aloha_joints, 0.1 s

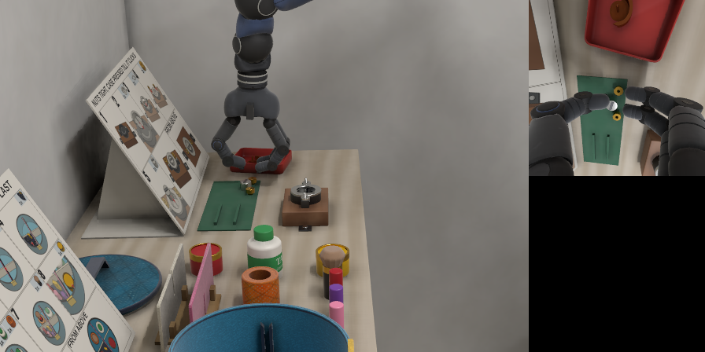R joints 111 48 -123 88 -70 11 -58, 855 -460 840, 7 -2 -100, -99 -11 -7, 21, tips 0 -23 158, 15 21 160, -15 20 160. Torso joints 584. Base. Camera 495 1182 1459, 19 -92 -36, -98 -18 -5
[1.934, 0.836, -2.155, 1.528, -1.225, 0.188, -1.015, 0.14, 0.000, -0.023, 0.158, 0.015, 0.021, 0.160, -0.015, 0.020, 0.160, 0.584, 0.000, 0.000, 0.000]

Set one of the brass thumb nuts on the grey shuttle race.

[1.909, 0.802, -2.163, 1.456, -1.251, 0.254, -1.057, 0.13, 0.000, -0.023, 0.158, 0.015, 0.021, 0.160, -0.015, 0.020, 0.160, 0.585, 0.000, 0.000, -0.001]
